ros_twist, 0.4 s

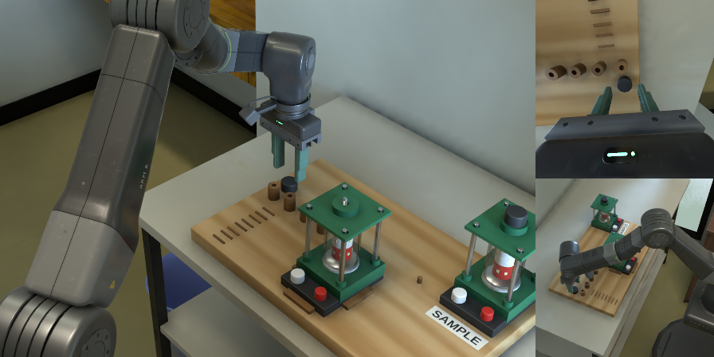R 645 221 78, 0 0 -100, 0 100 0, 46. Base. Camera -182 -663 946, 53 60 -59, 75 -66 0

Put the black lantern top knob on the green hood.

twist: {linear: {x: 0.002, y: -0.002, z: -0.008}, angular: {x: 0.00, y: 0.00, z: 0.00}}
gripper: {position: 0.046}
cmd_vel: {linear: {x: 0.000, y: 0.000}, angular: {z: 0.000}}
